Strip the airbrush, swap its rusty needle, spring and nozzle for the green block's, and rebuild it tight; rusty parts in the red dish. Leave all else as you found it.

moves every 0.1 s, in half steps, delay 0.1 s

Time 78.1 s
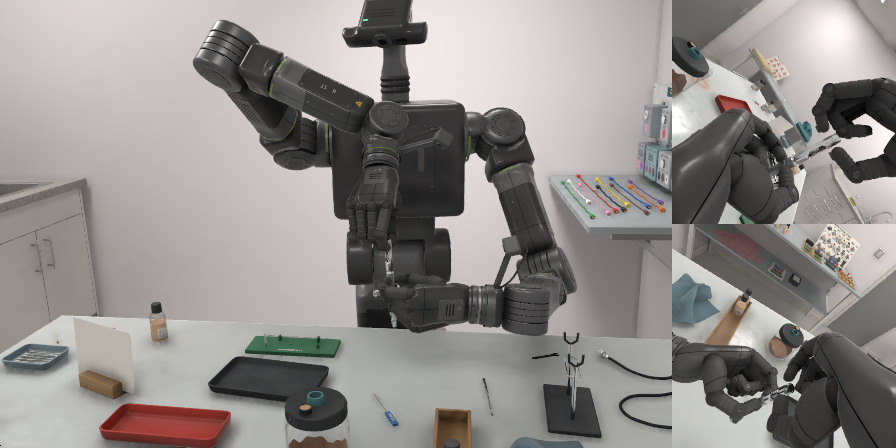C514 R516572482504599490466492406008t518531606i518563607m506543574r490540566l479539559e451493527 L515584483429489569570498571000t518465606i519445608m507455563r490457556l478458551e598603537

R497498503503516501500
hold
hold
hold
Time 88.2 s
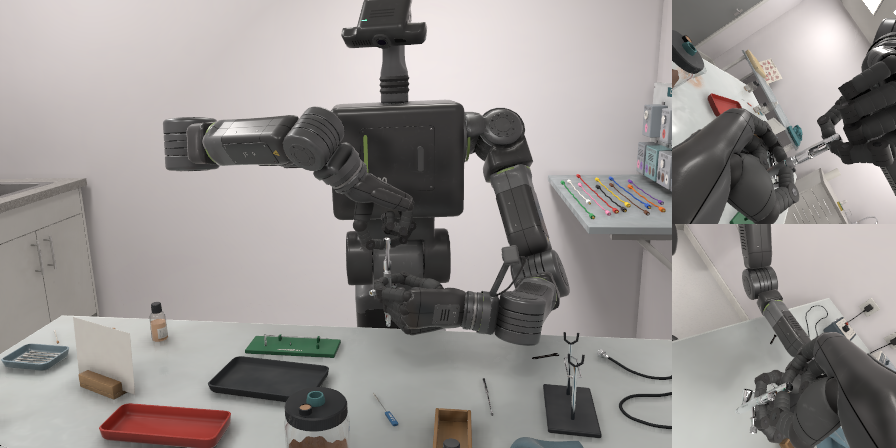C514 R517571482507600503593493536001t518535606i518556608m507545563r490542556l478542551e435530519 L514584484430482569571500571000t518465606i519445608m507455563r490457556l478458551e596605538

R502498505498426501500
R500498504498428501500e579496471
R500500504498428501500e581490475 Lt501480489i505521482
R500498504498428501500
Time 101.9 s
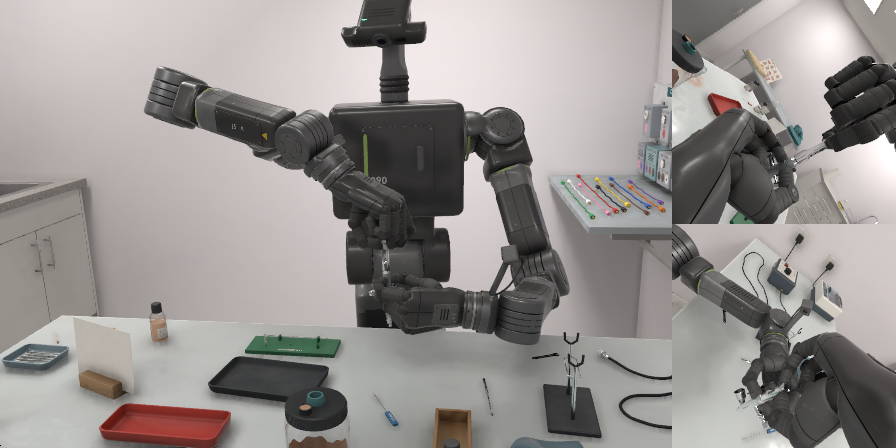C514 R516572481509600498593491464000t518534606i522555608m506543570r490540562l479539556e426510531 L514584484430482569571500571000t518465606i519445608m507455563r490457556l478458551e596605538

R502498504503554501500t501507496m501500497r500500497l500500498
R502498504502540499500
R501498502500532500500m500500497r500501497l500501498
R499498503500530500500e579428526
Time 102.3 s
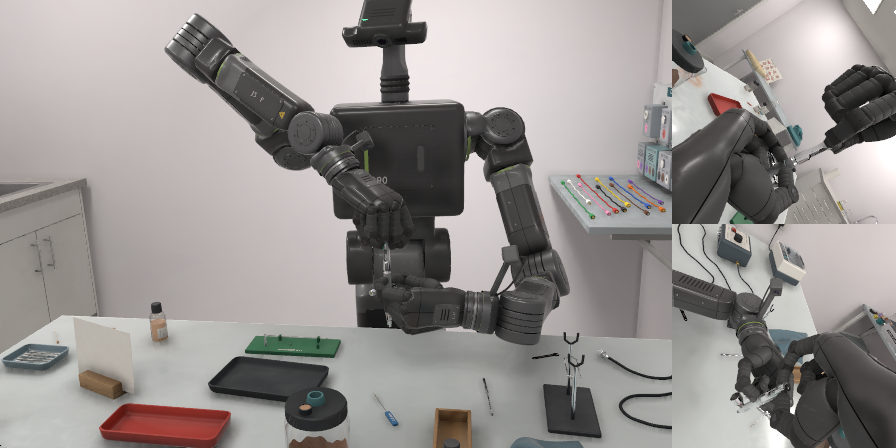C514 R516572481508600496574492433000t517534606i523554609m507543567r490540559l479540554e437489538 L514584484430482569571500571000t518465606i519445608m507455563r490457556l478458551e596605538

R499498503501530502500m500500497r500501498l500501498e558454518
R500500504503532501500e533478510
R499500503502536499500t503507496m500501498r499501499l500501499e511498500
R501498502502538499500e491512491
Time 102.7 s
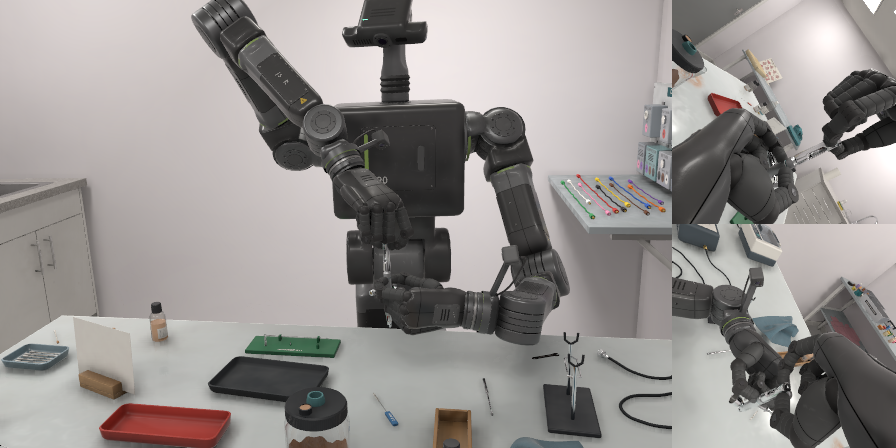C514 R515572482506600496558493419000t517534606i523554609m507544564r491541557l479541552e449478542 L514584484430482569571500571000t518465606i519445608m507455563r490457556l478458551e595605538

R501498502502544499500e480524480
R499498503502556499500m500501500r500501499e485532472
R499498503500566500500e497534464
R500498504503570501500e513534461
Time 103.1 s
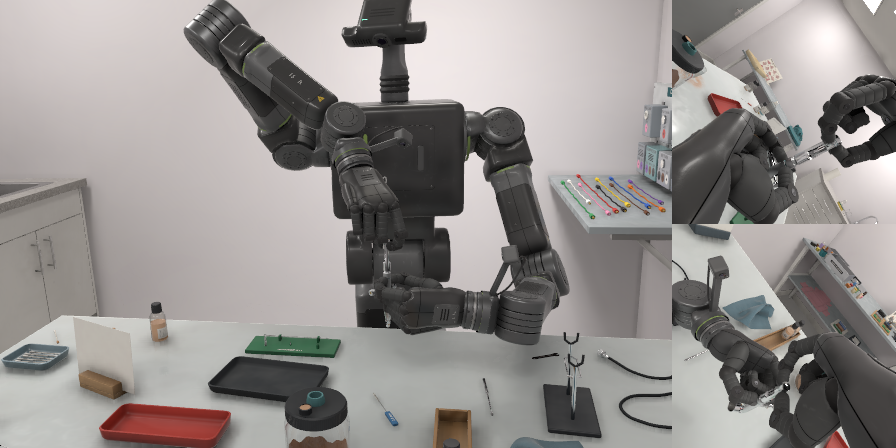C514 R515572481505600495526494404001t518534607i523554609m507545563r490542556l478542551e446482539 L514584484430482569571500571000t518465606i519445608m507455563r490457556l478458551e595605538

R502498505503572501500t503508496i498489493
R502500505503572501500
R502498505503566501500e561498479
R502498504503554501500i502491495e535518471
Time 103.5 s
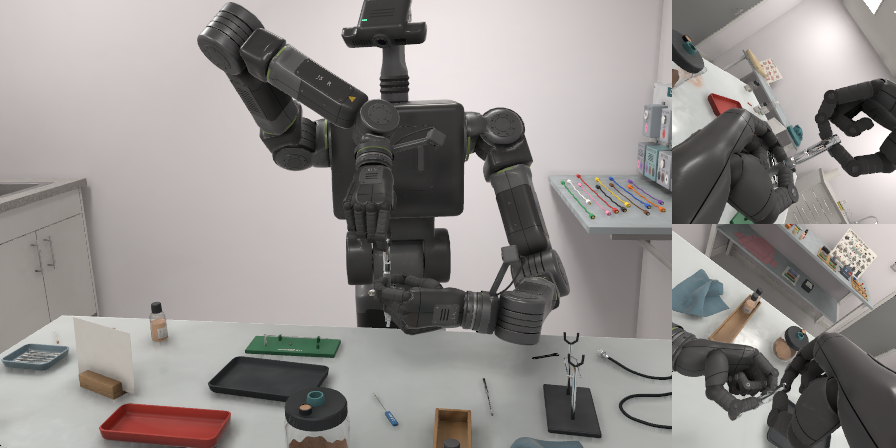C514 R515572482502600494476495403001t520534607i519554608m507545563r490543556l478542551e453485533 L514584484430482569571500571000t518465606i519445608m507455563r490457556l478458551e596605538

R499500503502538499500e516526473
R499500503500520500500t500506496i501492495
Rt500505497i501493496
hold
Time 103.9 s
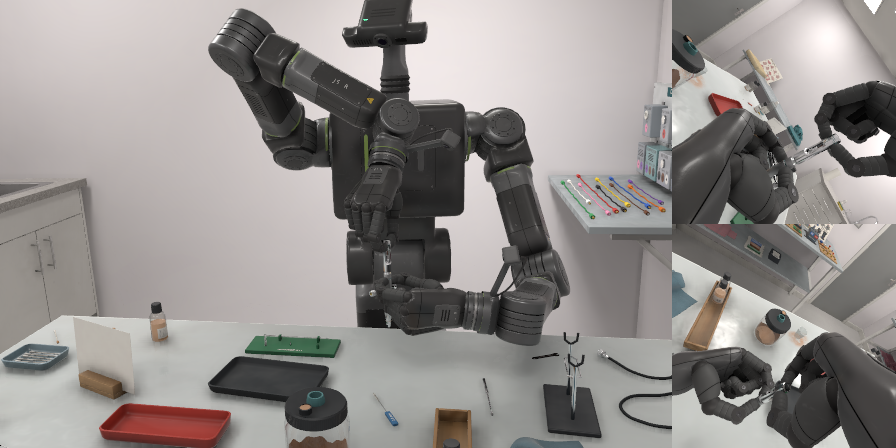C514 R515572482501600495454496411001t520534607i519555608m507545563r490543556l478542551e458489528 L514584483430482569571500571000t518465606i519445608m507455563r490457556l478458551e596605538

Rt500503498i501494497
Rt499502498i501496498
R500498500500490500500
R500500500498478501500m500499501r500500501
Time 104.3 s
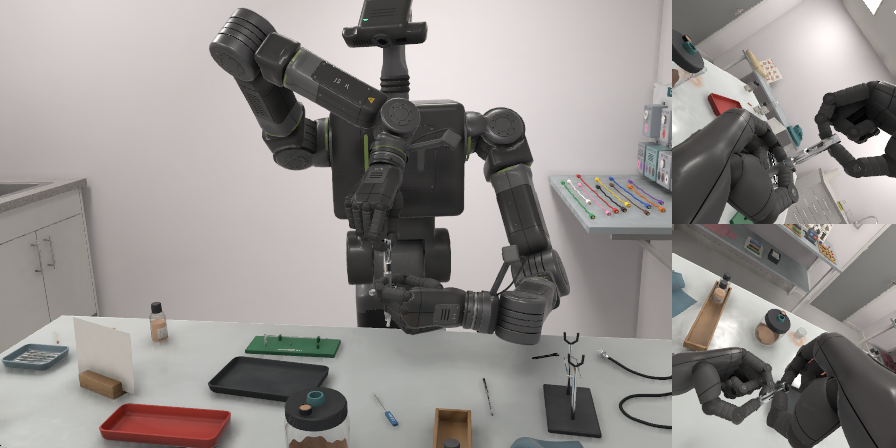C514 R515572482501600495455496411001t520534606i519555609m507545563r490543556l478542551e459488528 L514584484430482569571500571000t518465606i519445608m507455563r490457556l478458551e596605538

R500500500498458501500l500500501
R501498502498438501500t499501499m500499502
R501498502498428501500r500500501
R500498500498426501500i501495497e426522515
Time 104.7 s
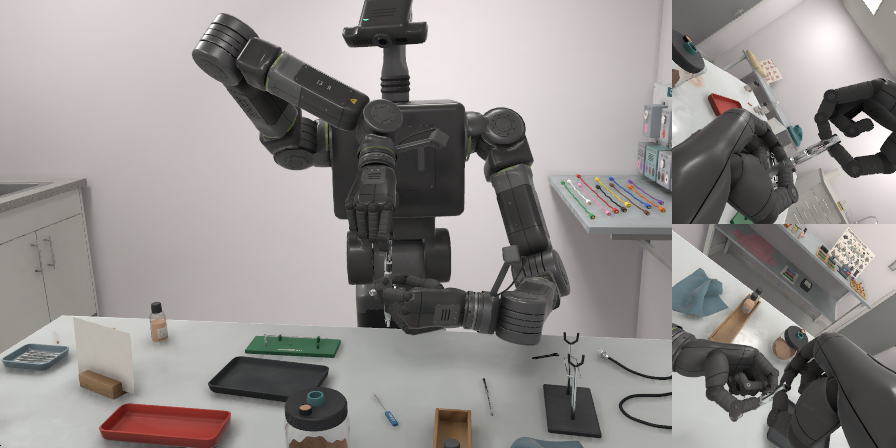C514 R515572482502600494488494401001t519534606i519555609m507544564r490542557l478542552e451490529 L514584484430482569571500571000t518465606i519445608m507455563r490457556l478458551e596605538

R500498500497426499500
R503498501497426499500
R502498504498426501500t499502498e446524517
R501498502498428501500t499503498i501494497m500501499r500500499
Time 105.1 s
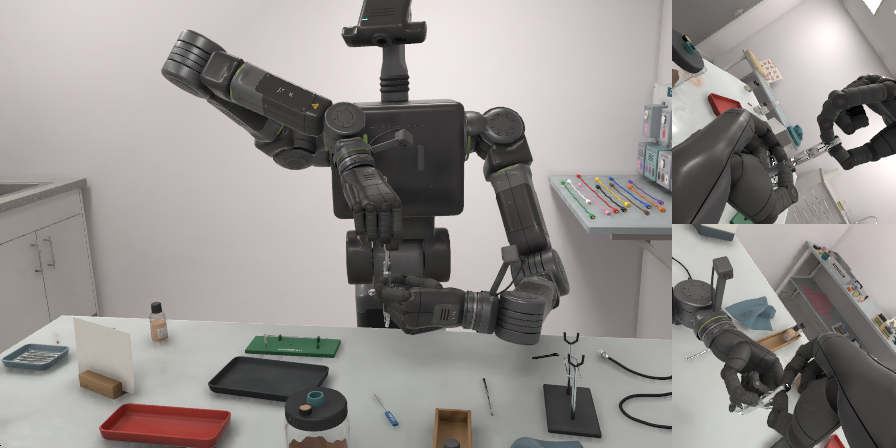C514 R516572481505600495540493409001t519533606i519555608m507544565r490542558l478542552e436496533 L514584484430482569571500571000t517465606i519445608m507455563r490457556l478458551e595605538

R503498501497432499500i501493496l501500499
R504498500497434499500t500504498m500501498r500501498e459562492
R503498501496434500500t500505497i501492495l500500499e458594479
R501498502496432502500e465616472
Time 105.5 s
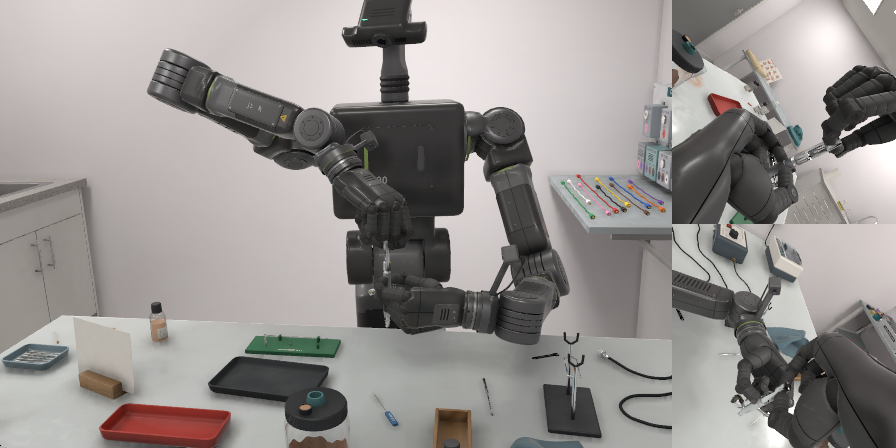C514 R516572481507600496578492437001t519534607i519555608m507545563r490543556l479542551e428503534 L514584484430482569571500571000t517465606i519445608m507455563r490457556l478458551e595605538

R501498502498428501500
R502498504498426501500i502492496
R504496505496424500500
R504498505496424500500
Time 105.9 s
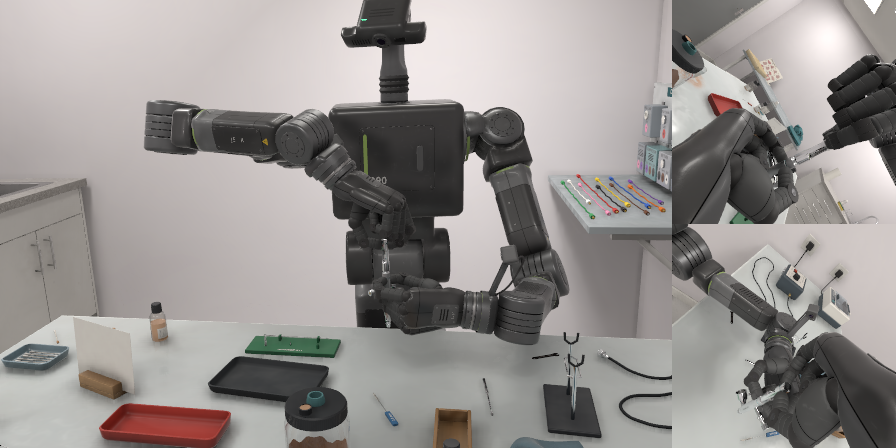C514 R516572481508600499598492483001t519534606i519555608m507545563r490543556l478542551e424523528 L514584484430482569571500571000t518465606i519445608m507455563r490457556l478458551e596605538

R504498505498424501500
R503498503498424501500e555522462
R503498503498424501500
R502498504496424502500
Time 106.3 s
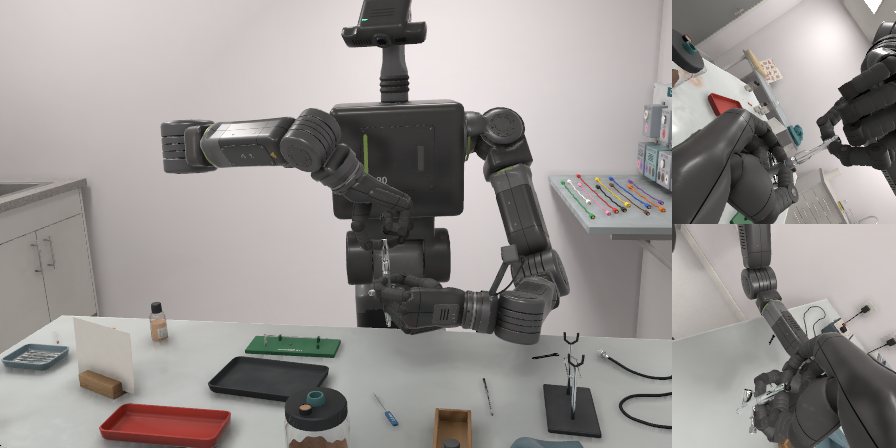C514 R517572482508600502593492537001t519534606i520555609m507545563r490543556l478542551e432531520 L514584484430482569571500571000t518465606i519445608m507455563r490457556l478458551e596605538

R502498505496426502500e571500468
R502498505498424501500
R502496504498426501500e582490472
R500496504496426502500
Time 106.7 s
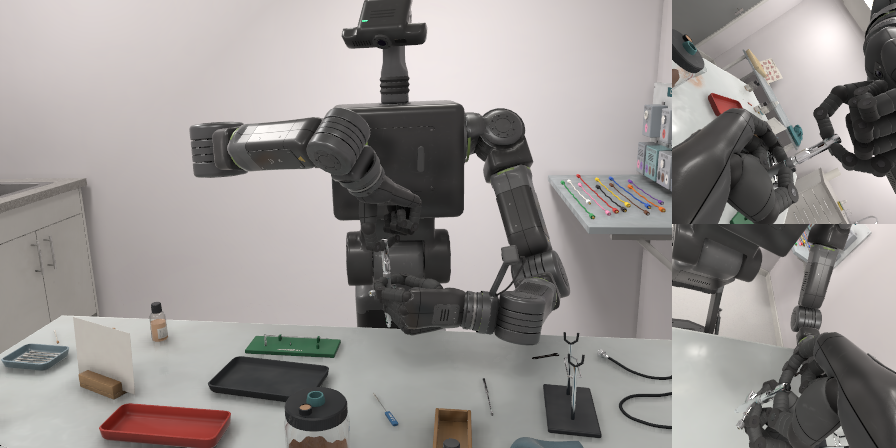C514 R517571482507600504561492579001t519534606i520555609m507545563r490543556l478542551e447532514 L514584484430482569571500571000t518465606i519445608m507455563r490457556l478458551e596605538

R500498504496426502500e576488484
R500500504497426503500e576484488
R500498504496428502500e570458495
R499496503498440501500e561442504
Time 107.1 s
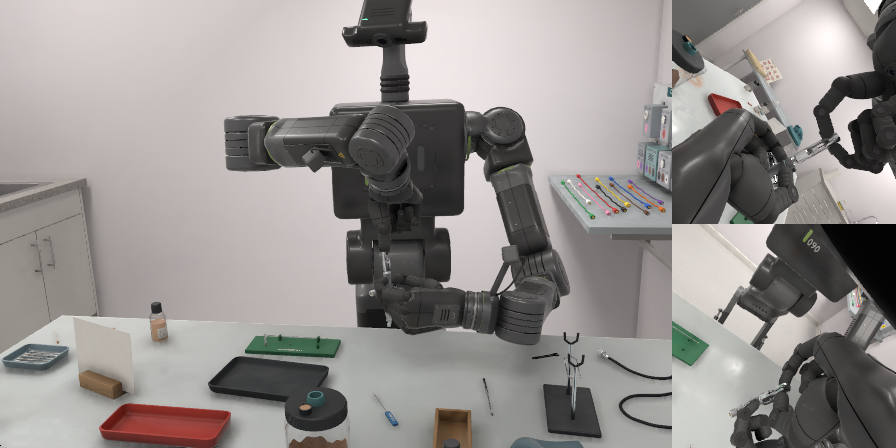C514 R517571483504600505512495599001t519534606i520555609m507545563r490543556l478542551e462529510 L514584483430482569571500571000t518465606i519445608m507455563r490457556l478458551e596605538

R497496503498458501500e547440507
R497494503498478501500
hold
R498494501500498500500
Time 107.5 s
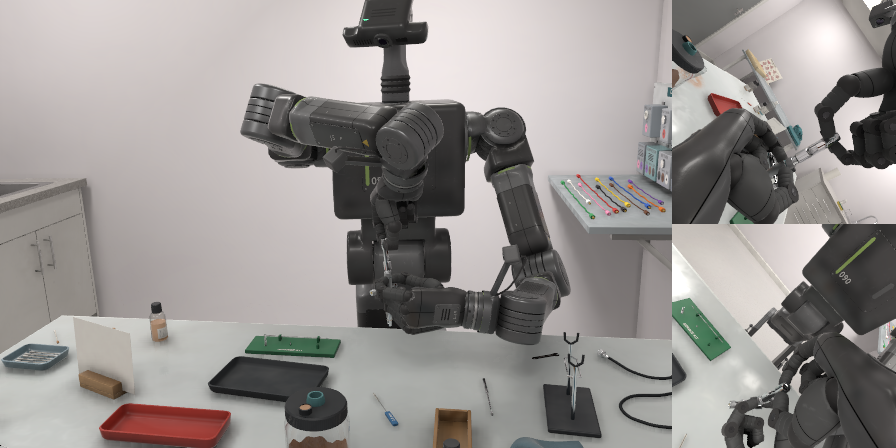C514 R517571483502600505486495599001t519534606i520555609m507545563r490543556l478542551e471519511 L514584484430482569571500571000t518465606i519445608m507455563r490457556l478458551e596605538

hold
hold
hold
R499494503500502500500
R499488503500508500500t500503498i500494496
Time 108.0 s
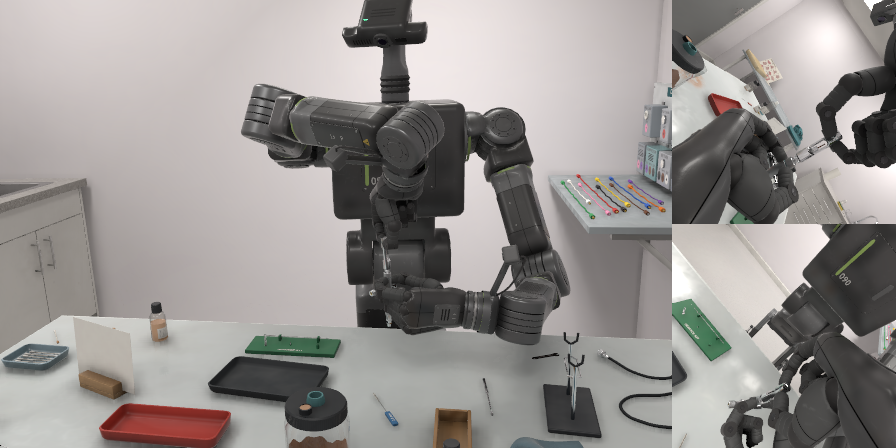C514 R517571483502600505486495599001t519534606i520555609m507545563r490543556l478542551e472519511 L514584483430482569571500571000t518465606i519445608m507455563r490457556l478458551e596605538

R499480503500522500500
R498474501499540498500t499502498e473488503
R498470501501562497500i500495497e455482507
R496468502504578498500m500500501r500500501e432494510
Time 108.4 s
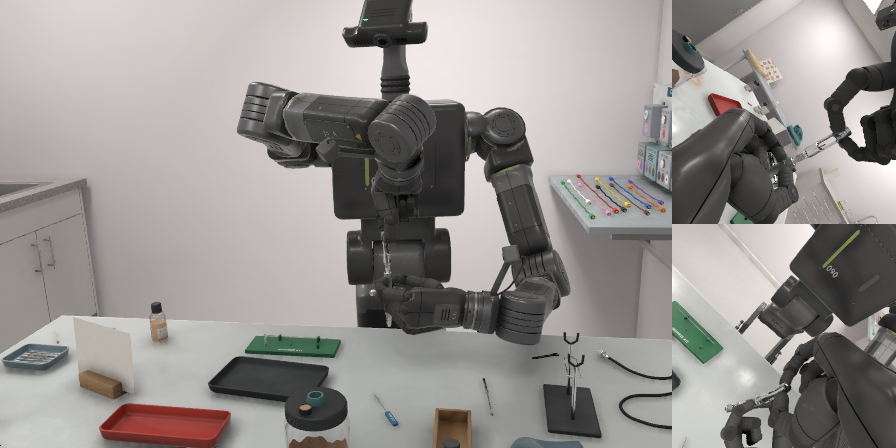C514 R517567483503600505501495600001t519534606i520555609m507545563r490543556l478542551e469518512 L514584484430482569571500571000t518465606i519445608m507455563r490457556l478458551e596605538

R496468502504582498500t500501499l501500501e421500513
R496472502503574497500m500499502r500499501e421512513
R498476501501556497500r500499501e438514512
R499486503502538499500i501496498l500499501e459516507
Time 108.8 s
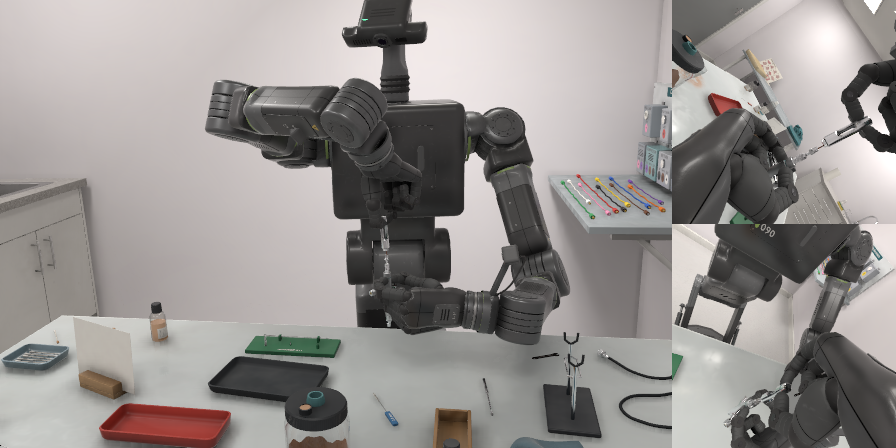C514 R516561482506600504553493585001t518534607i519555608m507545564r490543557l478542552e454517515 L514584484430482569571500571000t518465606i519445608m507455563r490457556l478458551e596605538

R503490501500518500500e480512504
R503496501500506500500m500500501r499500501
hold
Rr500500501
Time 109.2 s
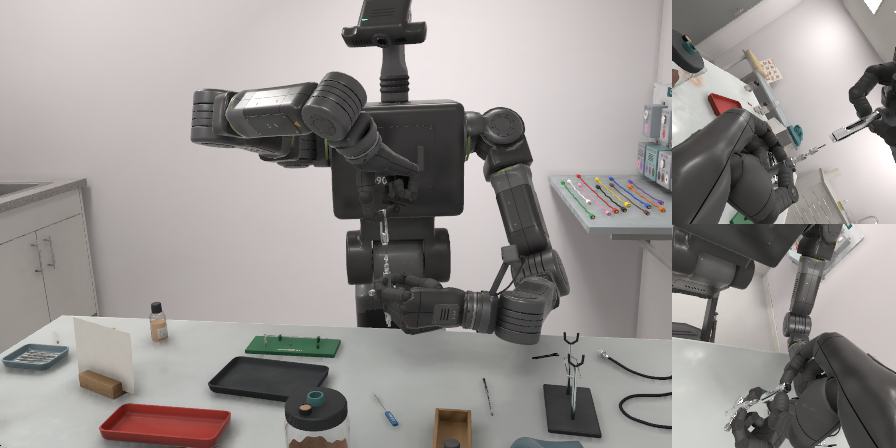C514 R516560482508600504567492574001t518534607i519555609m507544565r490542558l478541553e448519516 L514584484430482569571500571000t518465606i519445608m507455563r490457556l478458551e596605538

hold
R492498506500502500500
R480498509500506500500
R457500512500514500500
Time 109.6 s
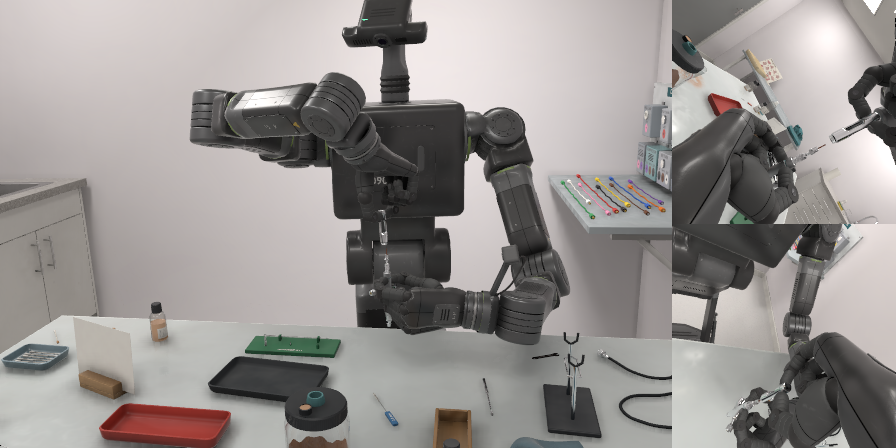C514 R515560482507600504568492573001t518534607i519555609m507544566r490542559l478541553e447519516 L514584484430482569571500571000t518465606i519445608m507455563r490457556l478458551e596605538

R431502517500522500500e424498536
R408504524500530500500e406500549
R396506527500534500500e397504563
R392510528500534500500e400514571
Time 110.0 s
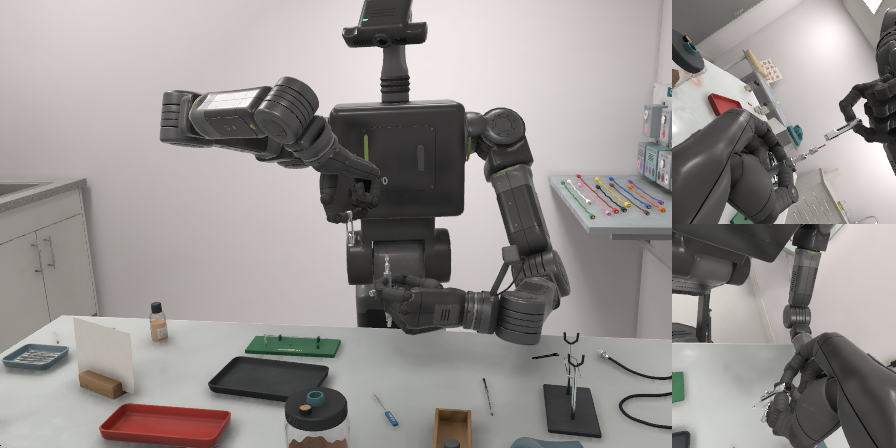C514 R500561486508600502579492560001t518534607i519555609m507544566r490542559l478541553e432519523 L514584484430482569571500571000t518465606i519445608m507455563r490457556l478458551e596605538

R393516526503534501500e411516575 L501498502
R391522526503536501500e416520581
R394526527501536502500e423522587
R396530527500534500500e433524587
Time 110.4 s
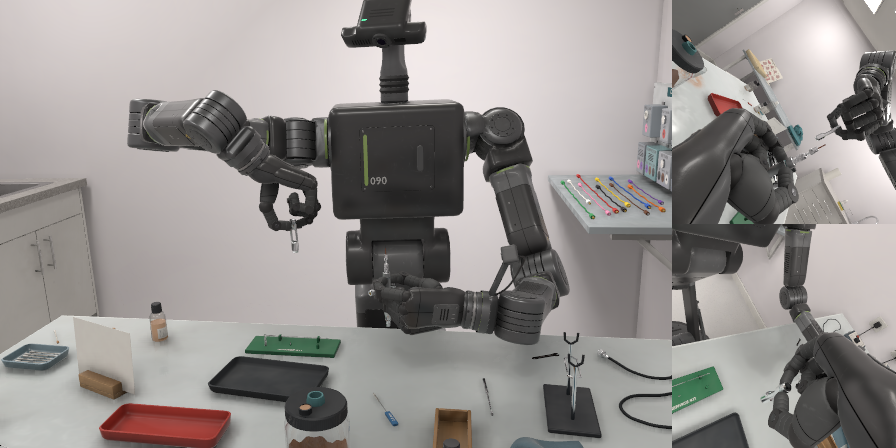C514 R477565491508600501592492538001t518534607i519555609m507544566r490542559l478541553e413522539 L514584484430482569571500571000t518465606i519445608m507455563r490457556l478458551e596605538

R394536527503534501500
R394542527503534501500
R394548527501534502500
R393554526501536502500
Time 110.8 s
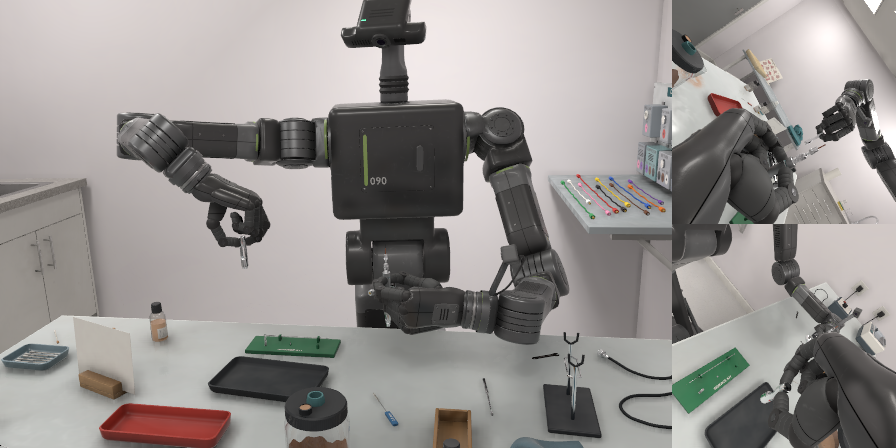C514 R455573496508600500599492514001t518534607i519555609m507544566r490542559l478541553e400529557 L514584484430482569571500571000t518465606i519445608m507455563r490457556l478458551e596605538

R393558526500536500500
R396562527500534500500
R394570527501534502500
R398576526503534501500
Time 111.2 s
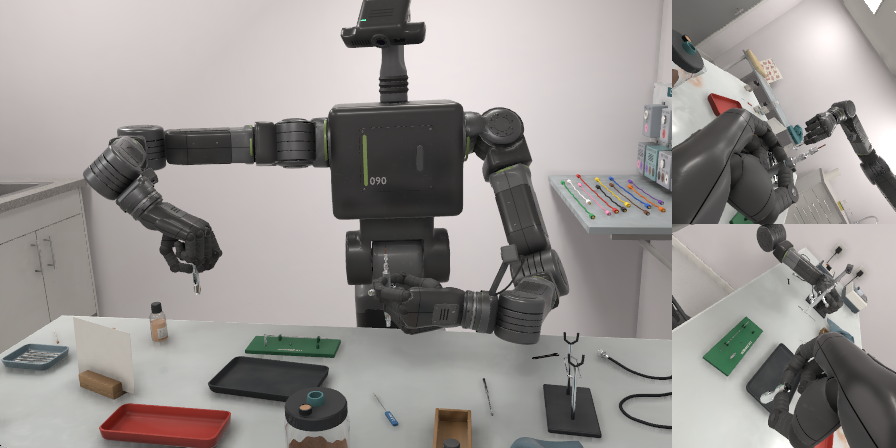C514 R432587501508600498599491489001t518534607i519555609m507544566r490542559l478541553e394536575 L514584484430482569571500571000t518465606i519445608m507455563r490457556l478458551e596605538

R401580524502534499500
R413580521500530500500
R435572516499522503500
R461564511501514502500
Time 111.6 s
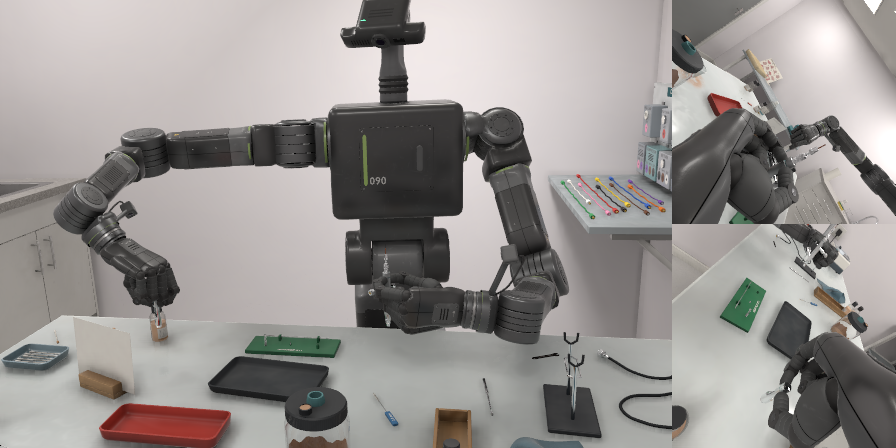C514 R412603506509600498594491466001t518534607i519555609m507544566r490542559l478541553e392540585 L514584484430482569571500571000t518465606i519445608m507455563r490457556l478458551e596605538

R483556505
R499544503
R503534501
R503524501
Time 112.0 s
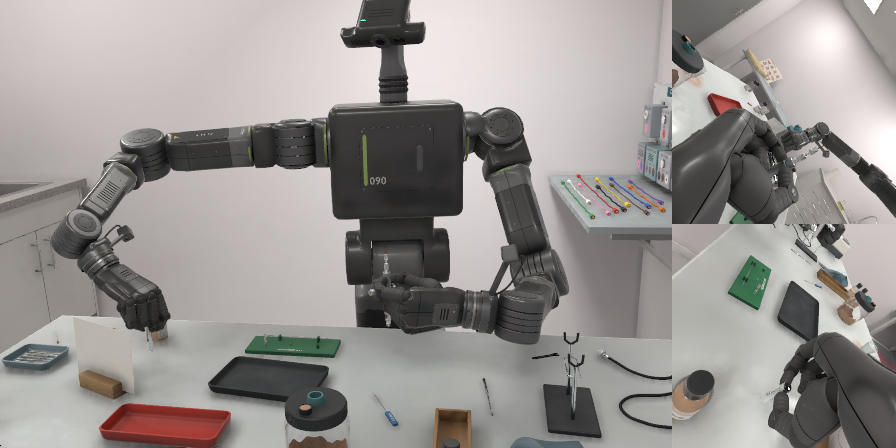C514 R408615507508600498592492462001t518534607i519555609m507544566r490542559l478541553e392541584 L514584484430482569571500571000t518465606i519445608m507455563r490457556l478458551e596605538

R503514501
R503506501
R503502501
hold
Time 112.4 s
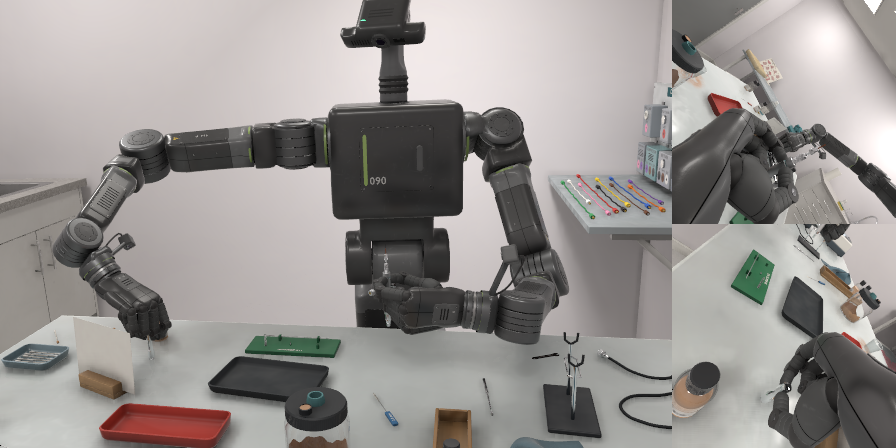C514 R408618507508600498592492463001t518534606i519555609m507544566r490542559l478541553e392542583 L514584484430482569571500571000t518465606i519445608m507455563r490457556l478458551e596605538

Rt499501499l501500501
hold
hold
R501500502
R501502502
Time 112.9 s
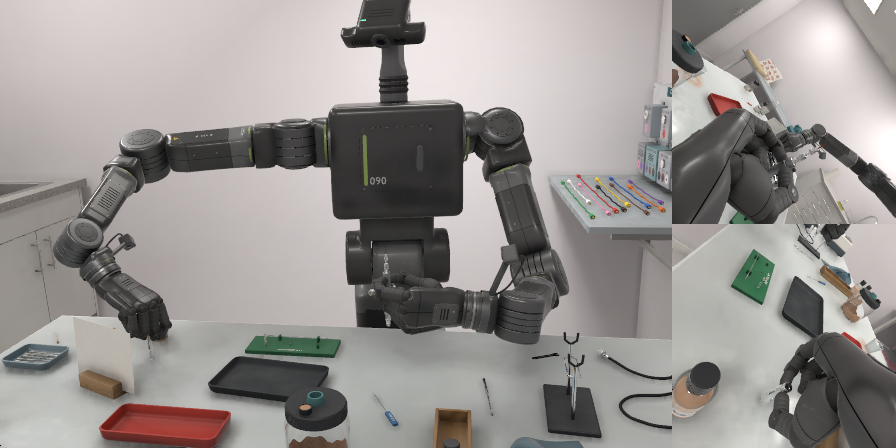C514 R408618507508600498592492463001t518534606i519555608m507544566r490542559l479540553e392542583 L514584484430482569571500571000t518465606i519445608m507455563r490457556l478458551e596605538

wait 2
Ri500497498
R501500502t500501500i500499500
Rt500499500i500501500 Lt503480489
R501498502t500498500i500501500
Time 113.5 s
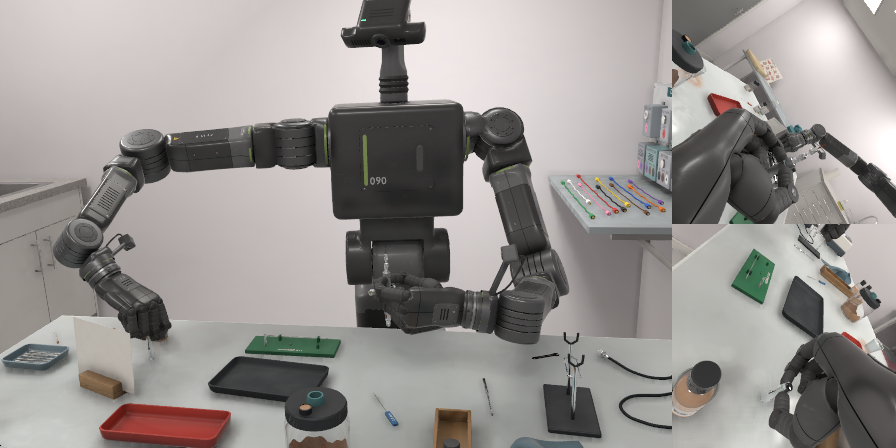C514 R408618507508600498592492463001t518534606i519556608m507544566r490542559l479541553e392542583 L514584484430482569571500571000t518465606i519445608m507455563r490457556l478458551e596605538

R502492504t500497500i500502500
R503482503t500497500i500502500
R506466499t500495501i500506500m500500501r500500501l500500501
R514450498t500497500i499507499m500499505r500500502l500499502
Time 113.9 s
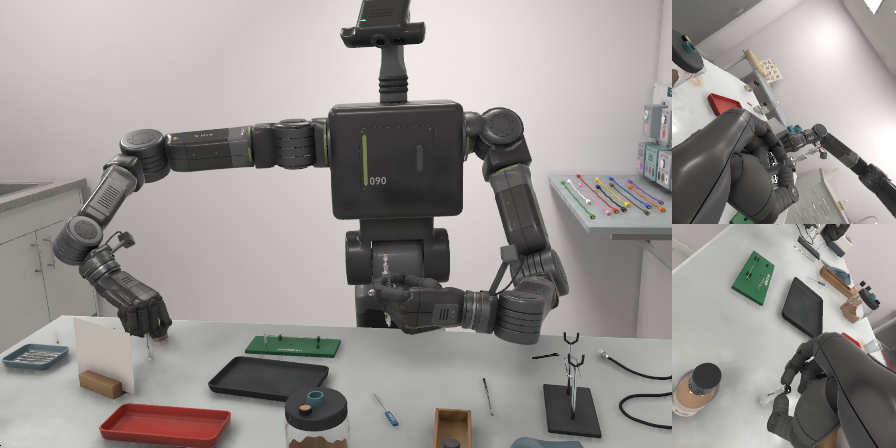C514 R408617507508600498592492463006t518530606i519558608m507544566r490542559l479541554e392542584 L514584484430482569571500571000t518465606i519445608m507455563r490457556l478458551e596605538

R534434493498502501500t499500500m500500506r500500503l500498503
R558426487t500502500i499502500m500500506r500500503l501498503
R586418481500504500500
R604416478502504499500m499500502r500500502l500500502
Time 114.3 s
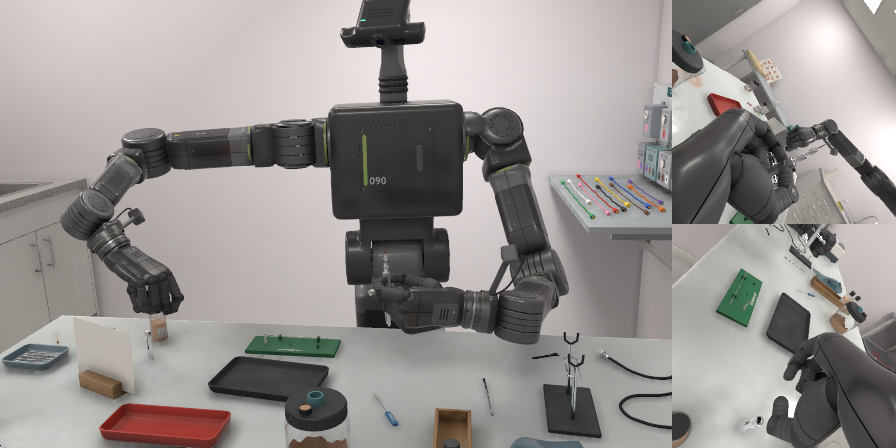C514 R416603505507600497592492462010t517529606i518564608m507544572r490542562l479538557e392541587 L514584484430482569571500571000t518465606i519445608m507455563r490457556l478458551e596605538

R611420475500506500500
R615424473500506500500m500500501r500500502
R616432475500506500500m500500501r500499501l500500501
R614438476
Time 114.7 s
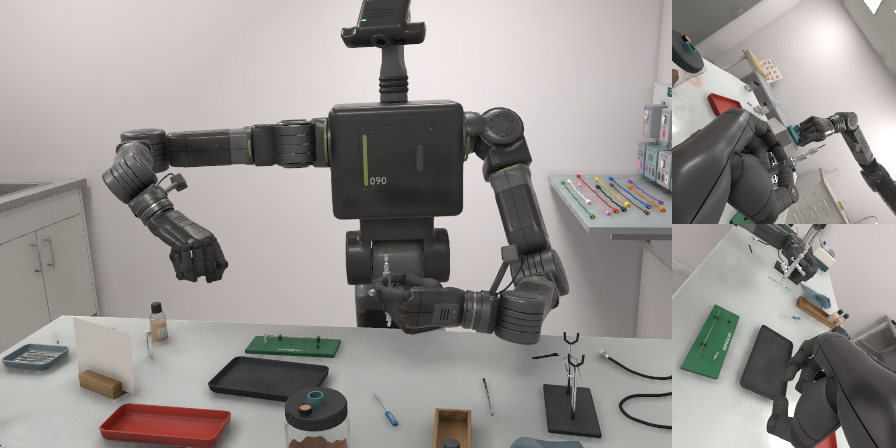C514 R439587499507600497590493458009t518530607i518564608m506544574r490542564l478539558e392539583 L514584484430482569571500571000t518465606i519445608m507455563r490457556l478458551e596605538

R614444476500504500500r500499501e513478440
R616446475500506500500e516472432
R617454477500506500500r500499501e523468424
R617460477500506500500e529466422
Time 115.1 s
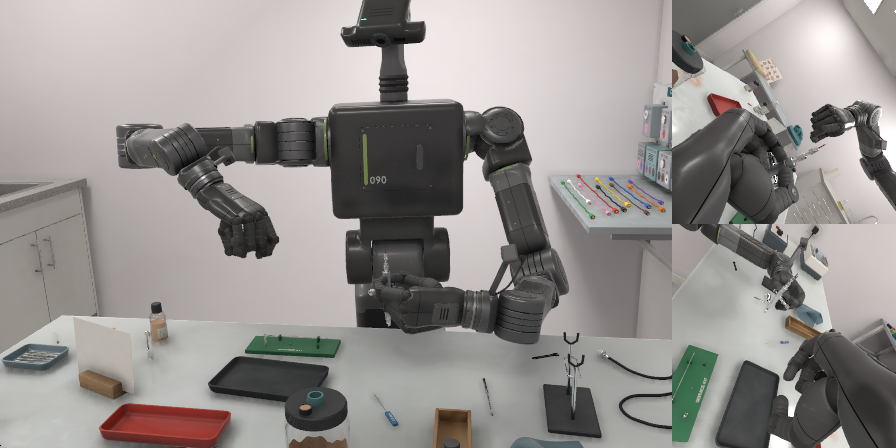C514 R463576494506600497589493455009t518530606i518564608m506544574r490541565l478538559e395535570 L514584484430482569571500571000t518465606i519445608m507455563r490457556l478458551e595604538

R615466477499506498500
R614470476499506498500
R614476476500506500500
R614478476500506500500
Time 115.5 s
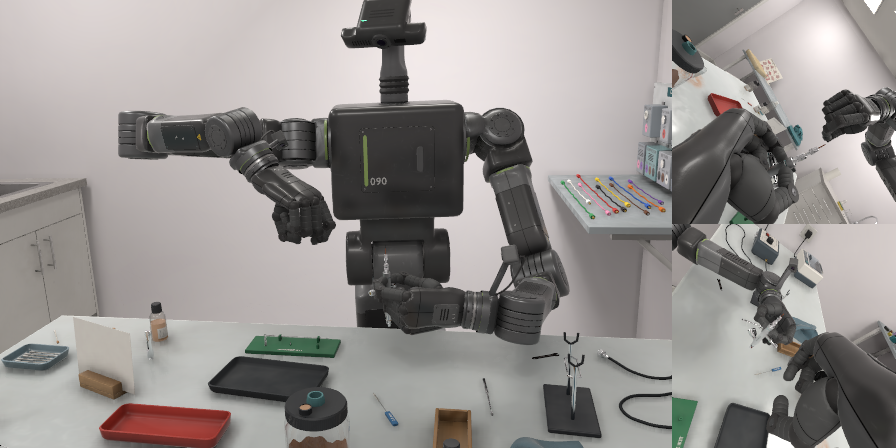C514 R486570489506600497587493451009t518530606i518564608m506544574r490540566l478538559e402528553 L514584484430482569571500571000t518465606i519445608m507455563r490457556l478458551e596605538

R615484477500506500500e565462421
R608490478e569464428
R590498482497504499500
R567506488497504499500
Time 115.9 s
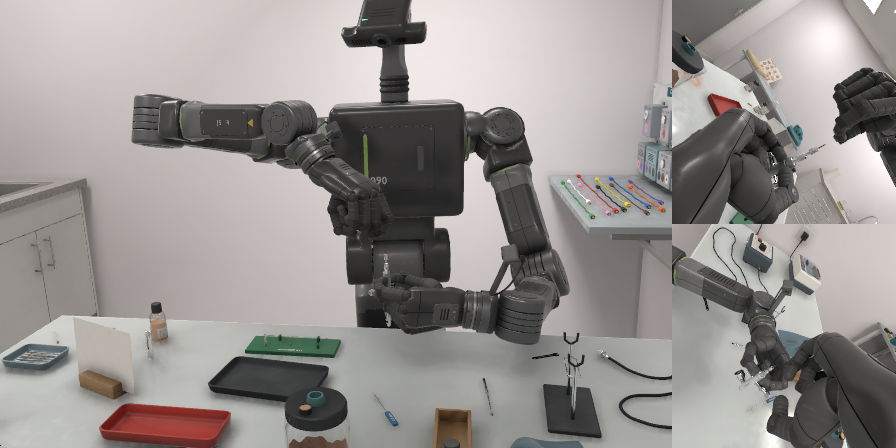C514 R509567483505600497586494449009t518530606i518564608m506544574r490540566l478538559e416520536 L514584483430482569571500571000t518465606i519445608m507455563r490457556l478458551e596605538

R537508495
R515508500
hold
hold
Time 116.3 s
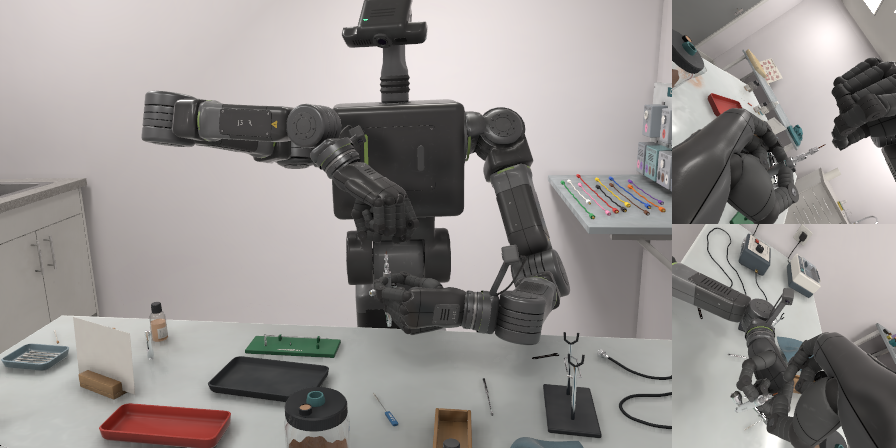C514 R516569482506600496585493447009t518530606i518564608m506544574r490540566l478538559e422519530 L514584484430482569571500571000t518465606i519445608m507455563r490457556l478458551e596605538

hold
hold
R501500502500512500500t500502500i500498500
R501500502502528499500t500502499i500497499m500500499r500500499l501501500
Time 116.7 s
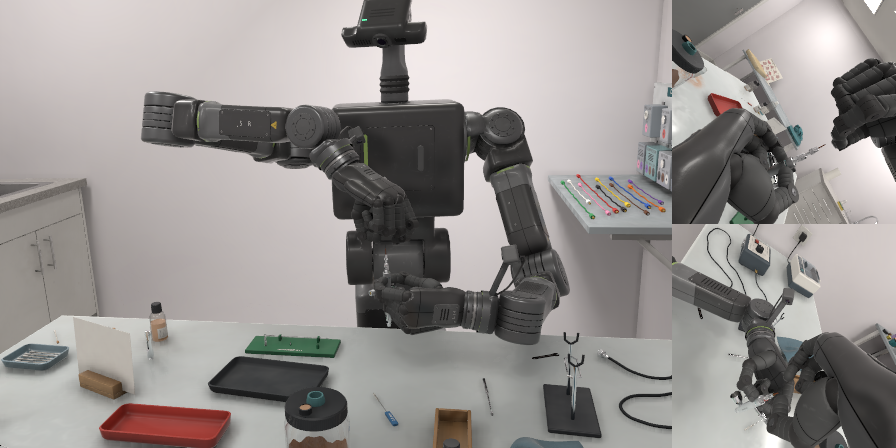C514 R516570482506600496584493447009t518530607i518564608m506544574r490540566l478538559e422520530 L514584484430482569571500571000t518465606i519445608m507455563r490457556l478458551e596605538

R501502502502548499500t500502500i500498500m500500501r499500500
R499502503502564499500t500501499i500498499m500500499
R499504503500580500500t500500501i500499500m500500501r500500501l500500501
R501506502502592499500i500500499
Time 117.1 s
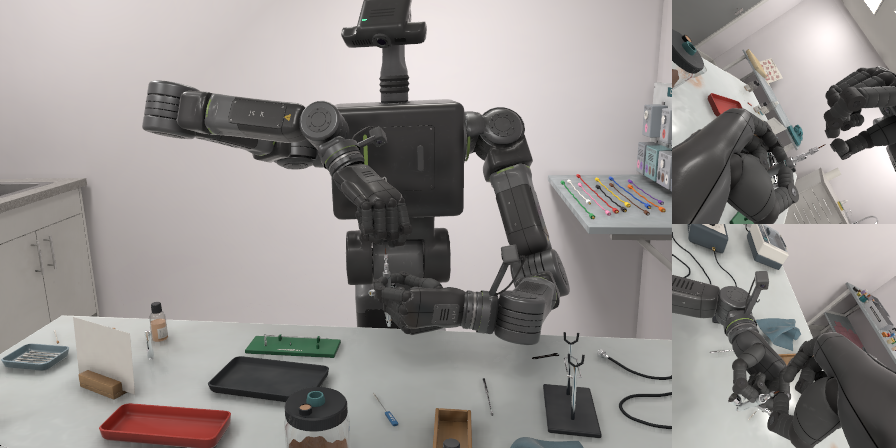C514 R515570482505600496559494420005t518532606i518562608m506544574r490540566l479539559e424515530 L514584484430482569571500571000t518465606i519445608m507455563r490457556l478458551e596605538

R501510502502598499500i500501500
R501514502502598499500
R502516504500592500500t500500499e590482460
R502518504501584502500e589486465
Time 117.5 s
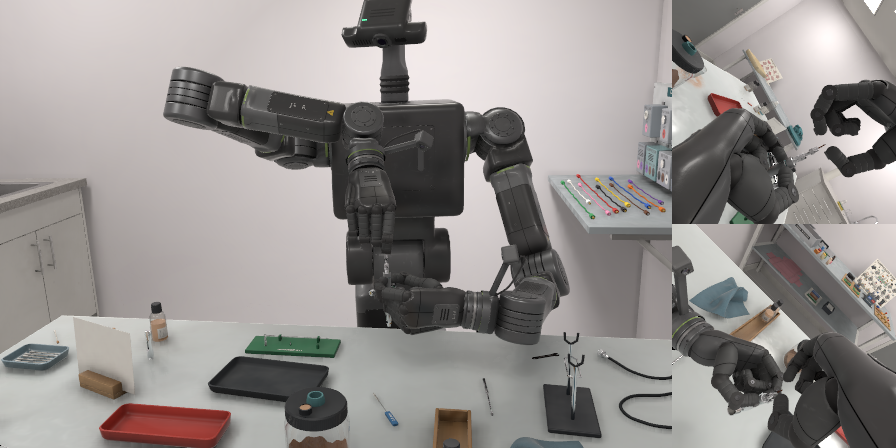C514 R515573482502600494495495400006t518532607i518563608m506543575r490540566l479539560e436510524 L514584484430482569571500571000t518465606i519445608m507455563r490457556l478458551e595605538

R500514504501564502500
R500510504503544501500
R500506504503524501500
hold
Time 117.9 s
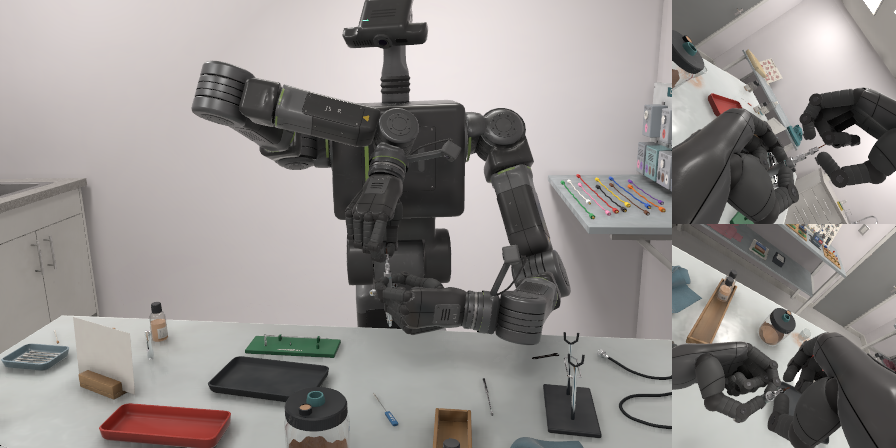C514 R515576482500600495456495410006t518532606i518563608m506543575r490540566l479539560e450509519 L514584484430482569571500571000t518465606i519445608m507455563r490457556l478458551e596605538

hold
R499498503
hold
Rt500504500i500496500
R501498502498496501500t500505500i500495500
R501496502499494503500
